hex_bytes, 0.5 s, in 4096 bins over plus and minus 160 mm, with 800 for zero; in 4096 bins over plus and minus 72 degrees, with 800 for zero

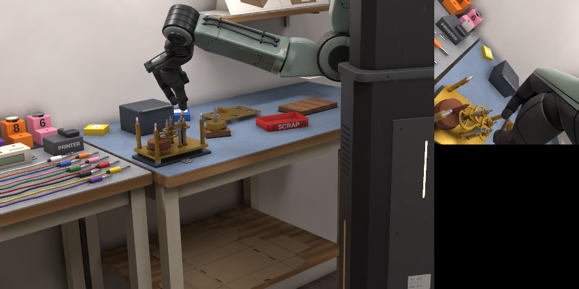R -112 364 1599, 22 93 29, -52 -14 84, 10, tips 20 35 149, 21 76 150, 8 52 89, -13 48 80. Base. Camera 510, -1 29 96, 100 4 0

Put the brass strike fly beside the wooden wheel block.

8217F3854800800800F918008537F080B7A97EC8008017E78018077EA800800800
